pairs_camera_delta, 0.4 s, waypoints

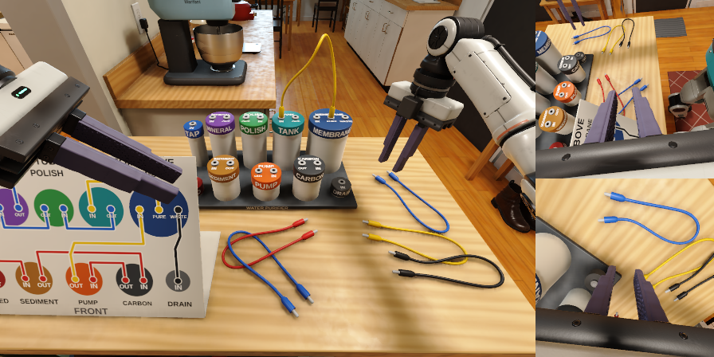R 292 -40 587, -9 76 64, 50 59 -63, 31. L -126 5 313, 72 44 54, 13 68 -72, 25. Base. Head 0 43. Camera 509, 0 -73 -68

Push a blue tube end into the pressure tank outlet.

R: position x=+26 y=+18 z=+16 rotation rx=-4.1 ry=+9.9 rz=+26.9 | L: position x=-15 y=+22 z=-13 rotation rx=-0.5 ry=+1.9 rz=+2.4 | base forward=+0 left=+0 turn_left=+0.0
